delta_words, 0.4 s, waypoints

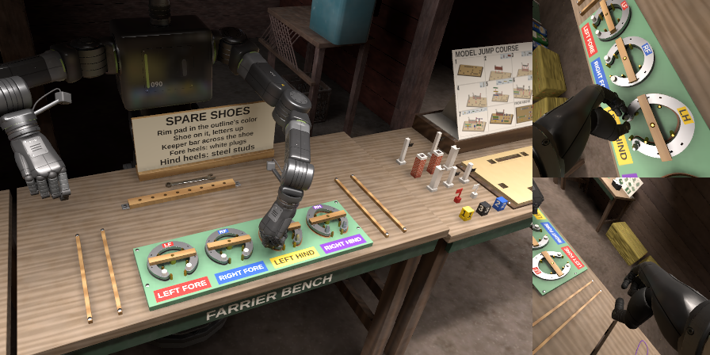R -400 620 744, 1 100 0, 70 0 -72, 10, tips 17 29 106, 17 65 108, 7 43 74, -10 40 66, -22 39 59. L 99 861 903, 31 92 22, 75 -38 53, 18, tips 15 -30 125, 23 -63 125, 6 -63 126, -9 -41 63, -21 -38 58. Base. Camera 920, 4 59 81, 100 -7 0

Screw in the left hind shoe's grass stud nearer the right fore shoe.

R right 0t500500500i500500500m500500500r500500500l500500500 L right 2 up 1 ccw 55 close 1t500500500i500500500m500500500r499500503l500499501 B500500500
